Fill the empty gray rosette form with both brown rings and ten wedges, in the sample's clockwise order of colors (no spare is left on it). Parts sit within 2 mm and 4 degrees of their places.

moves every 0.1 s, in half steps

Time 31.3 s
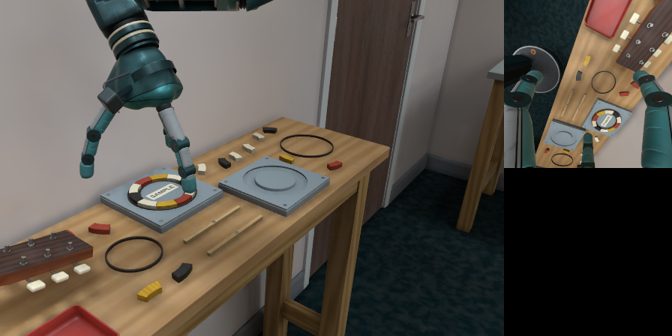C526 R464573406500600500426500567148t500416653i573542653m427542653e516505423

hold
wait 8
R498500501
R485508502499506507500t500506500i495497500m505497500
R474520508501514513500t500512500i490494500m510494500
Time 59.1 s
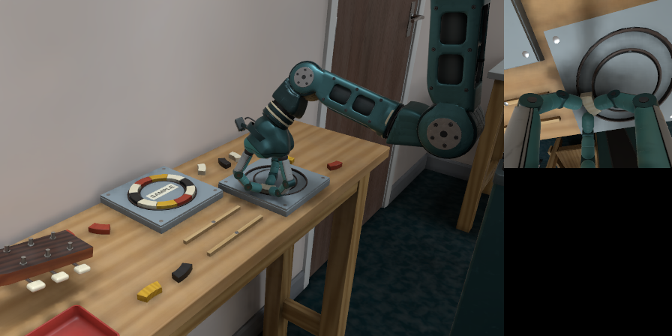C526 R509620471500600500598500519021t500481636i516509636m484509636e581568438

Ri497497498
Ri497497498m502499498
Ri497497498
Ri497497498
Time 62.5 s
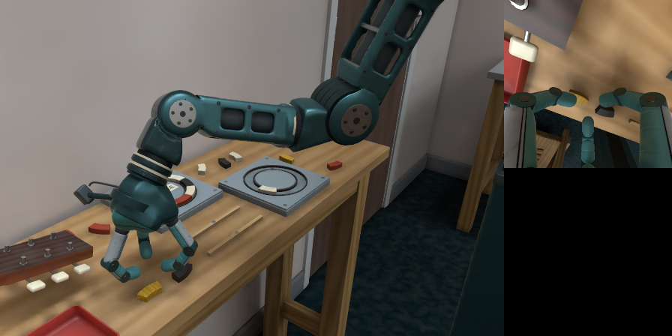C526 R462617399501600501562499578037t500473636i523513637m477513636e536562435

R497526448498490501500
R498520482
R500516500
R501512502
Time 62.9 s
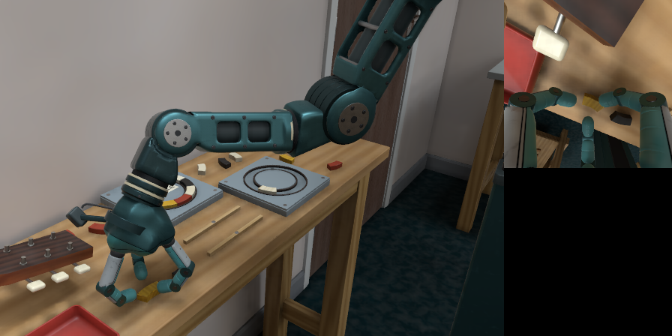C526 R462621395500600500560500580037t500473636i523513637m477513636e534561433

R501508502
hold
hold
hold
hold
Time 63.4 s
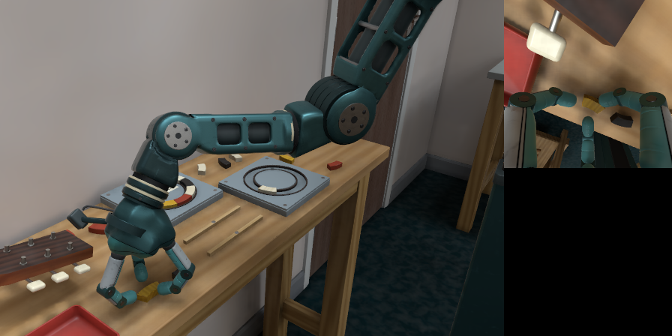C526 R462622395500600500560500580037t500473636i523513637m477513636e534561433

R500502500501502502500t500506500i496497500m504498500
R500506500501504502500
R502510499
R502512499t500503500i496497500m504498500
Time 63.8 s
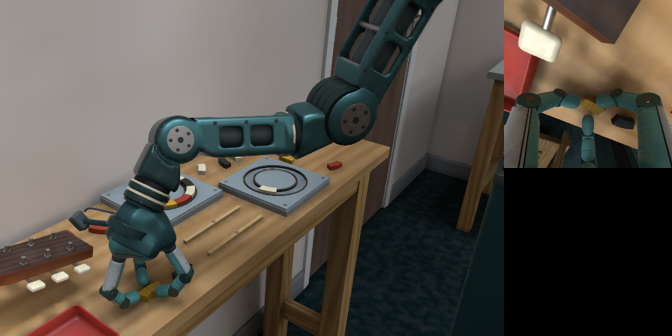C526 R462624395500600500562500579028t500478636i519511637m480511636e534561433

R500508500t500503500i496497500m504498500
Ri496497500
Rt500503500i495497500m504498500
Rt500504500i495497500m504498500
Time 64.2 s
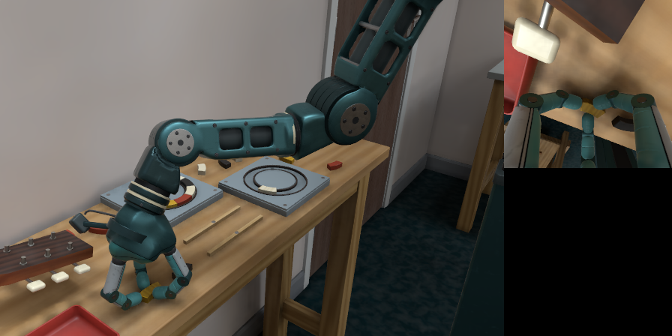C526 R462624395499600500561500579020t500482636i515509637m484509636e534561433

Rt500504500i500500499m500500501
Rt500504500i500500499
R500500500t500501499i496498497m503498498
R500488500t500501498i493496497m506497496
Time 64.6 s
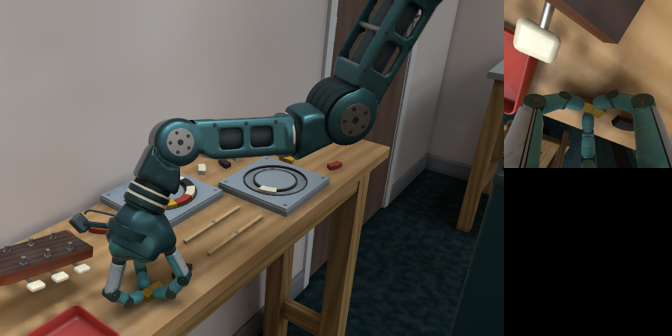C526 R462624395500600500561500579018t500485636i515509637m484509637e534561433

R499474503t500499499i495497498m505497497
R498458513500502500500m504498497
R496452531499504498500
R491464568499508498500i495497497m505497497
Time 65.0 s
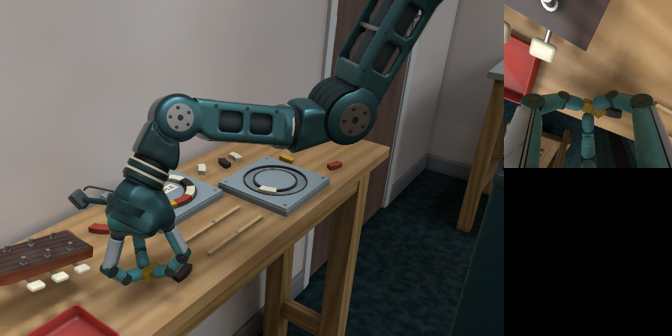C526 R461615399500600500563500578018t500484636i514508637m483510637e535562434

R489482605500512500500t500501499i495497496
R493496631500514500500i494497496m506497496
R503500640500516500500
R514500643502516499500
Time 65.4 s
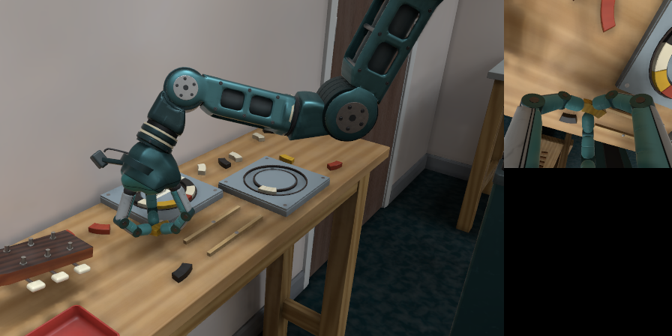C526 R461614427499600499571501570018t500484635i514508637m483510637e538564443

R522500642502516499500
R534500638502518499500
R545500635502518499500
R556500629502518499500
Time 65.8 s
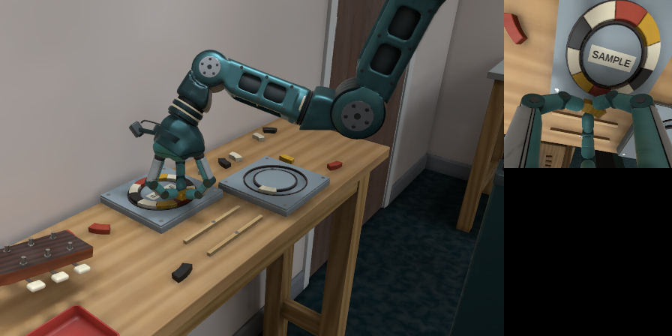C526 R469614457499600500580501561018t500484635i514508637m483510637e545566451

R565500624502518499500
R572500615502518499500
R580500606501518497500
R587502595501518497500
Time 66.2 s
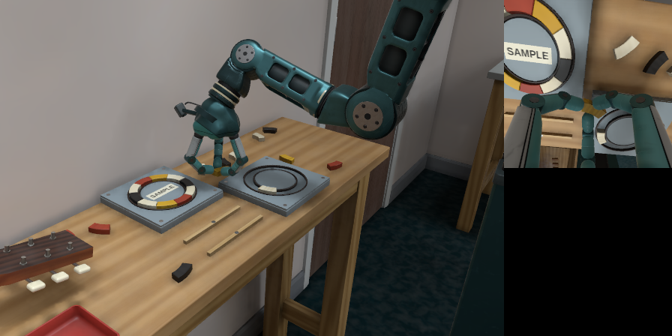C526 R485614481499600499587501549018t500484635i514508637m483510637e554568455

R593502587502518499500
R593504574502516499500
R587508559501516497500
R567508541501512497500
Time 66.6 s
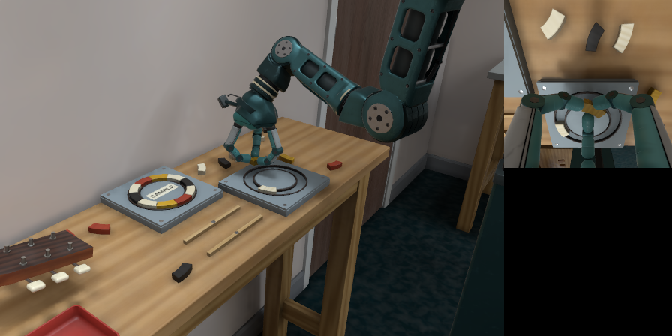C526 R504615496499600500592501538018t500484635i514508637m483510637e562569453

R542506524501508497500
R518508511
R505510503
R500508500
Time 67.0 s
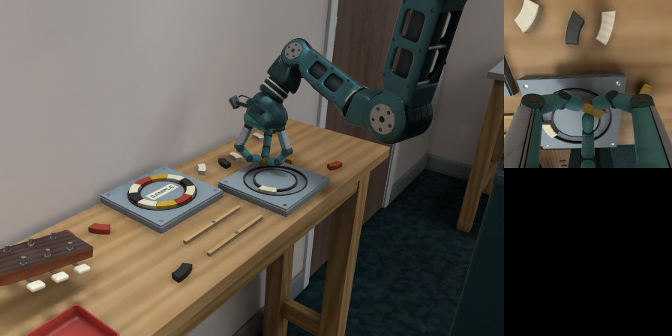C526 R508617498500600500593500536018t500484635i514508637m483510637e564569452

hold
hold
hold
hold
R497500503500510500500
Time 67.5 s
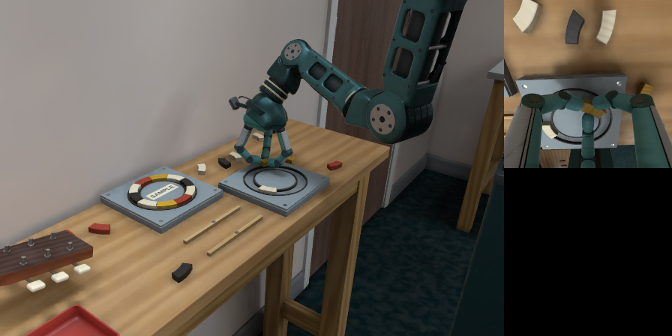C526 R507617498500600500593500536018t500484635i514508637m483510637e564569452

R496500508500520500500
R497504505500516500500
R499508503
R500512500
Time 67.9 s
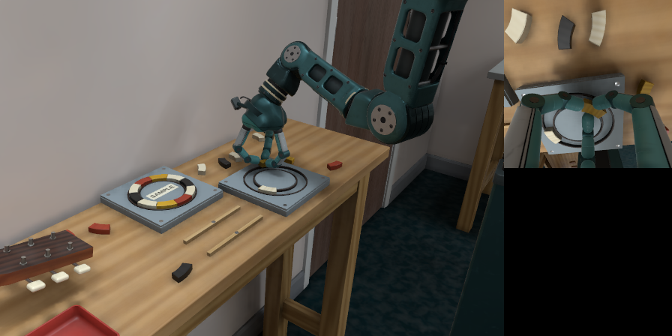C526 R507618499500600500596500527018t500484635i514508637m483510637e564569452

R500514500
R500512500
R500510500
R500506500
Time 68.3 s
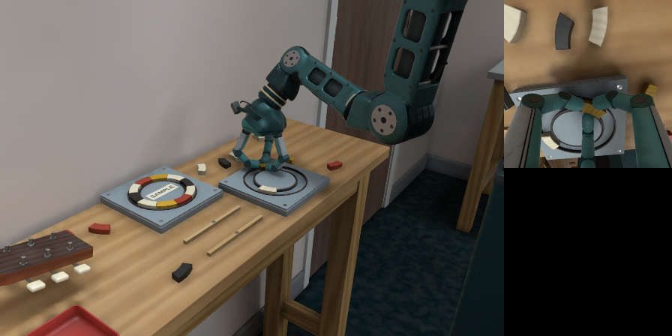C526 R507620499500600500596500527018t500484635i514508637m483510637e564569452

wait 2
Ri497498498m503498498
Ri499500500m501500500
Rt500499500i501501500m499501500
Rt500498500i502501500m498501500
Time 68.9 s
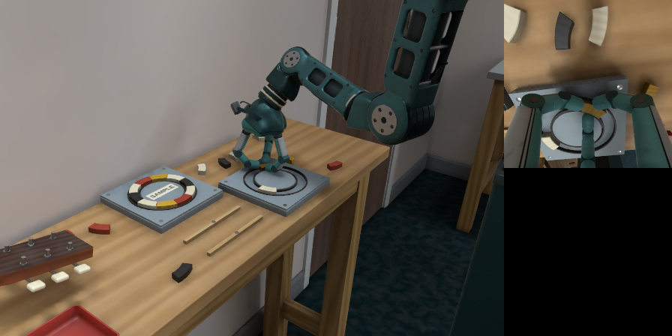C526 R507620499500600500596500527018t500484635i514508637m483510637e564569452

R500494500t500497500i503502500m497502500
R500488500t500496500i503502500m497502500
R503480503500502500500t500491501i508505500m493504500
R510474509500506500500m495503499
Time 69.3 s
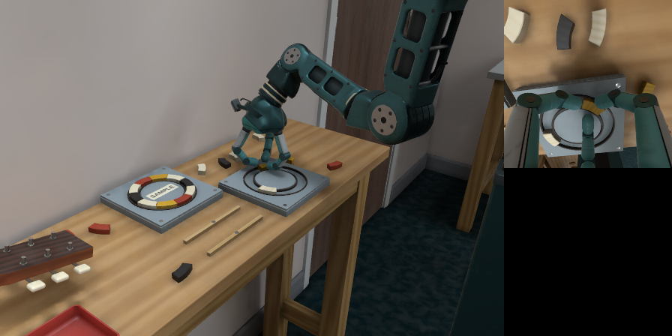C526 R507618499500600500596500527027t500479635i518511637m479512637e564569452

R522478528500516500500t500494501i505503499m497502499
R537488547500528500500
R551498563500538500500
R558508571500542500500
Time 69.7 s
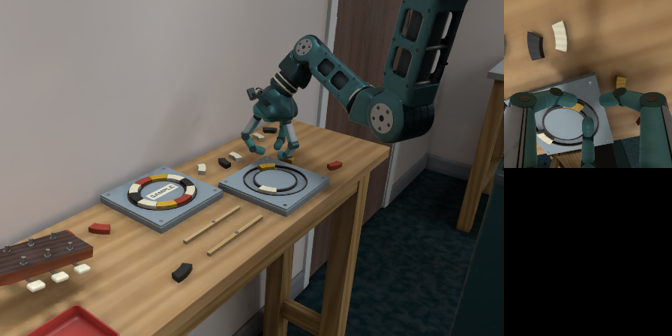C526 R515615508500600500600500508037t500473636i523513636m476514636e565569453

R548518560500534500500
R532526540499524498500
R517524520501512497500
R506518506
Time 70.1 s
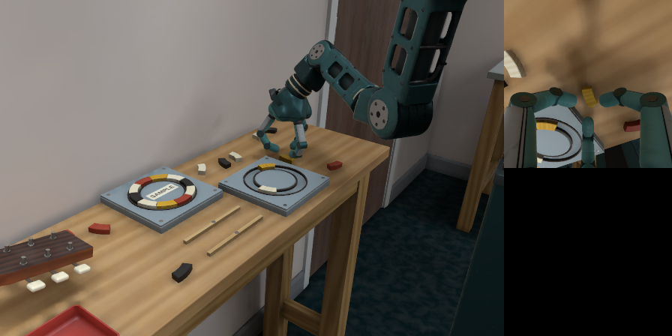C526 R522620518500600499599500489037t500473636i523513636m476514636e565569455

R500514500502500499500
R500510500
R500506500
hold
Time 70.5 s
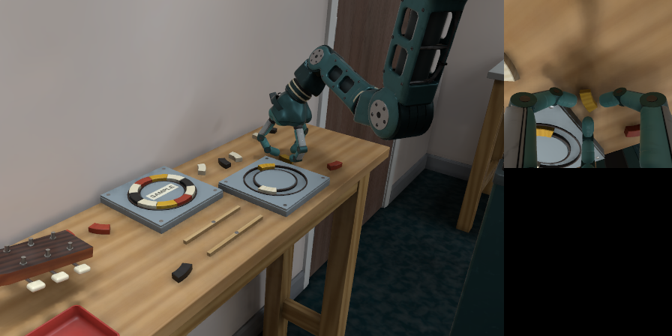C526 R522622518500600500599500489037t500473636i523513636m476514636e565569455

hold
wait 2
R497502499500502500500t500506500i496498500m504498500
R495506497500504500500
R497510499i496498500m504498500
